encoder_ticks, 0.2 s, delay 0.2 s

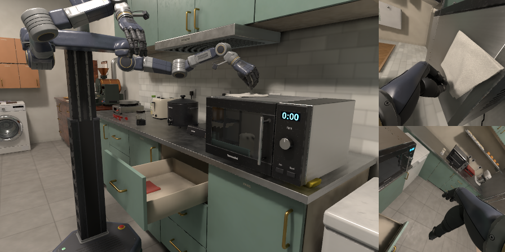R joints 0 109 -72 69 67 -100 64, 538 61 1362, 0 0 -100, 100 0 0, 96, tips 15 -12 123, 21 106 124, 4 106 125, -13 107 122, -28 104 102. L joints 60 86 -62 44 62 -59 -43, 621 635 1235, 9 53 -84, -98 20 2, 0, tips 14 -43 124, 21 -52 126, 4 -50 125, -12 -50 122, -28 -53 109. Torso joints 743. Camera 1411 -347 1271, -78 59 -19, 60 80 0
2048,3292,1230,2832,2807,915,2776,96,15,-12,123,21,106,124,4,106,125,-13,107,122,-28,104,102,2730,3023,1345,2554,2755,1376,1563,0,14,-43,124,21,-52,126,4,-50,125,-12,-50,122,-28,-53,109,743

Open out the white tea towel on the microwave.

2048,3292,1230,2832,2807,915,2776,96,15,-12,123,21,106,124,4,106,125,-13,107,122,-28,104,102,2747,3016,1346,2577,2752,1374,1567,38,15,-19,124,21,-74,126,4,-72,125,-12,-75,122,-28,-74,110,743
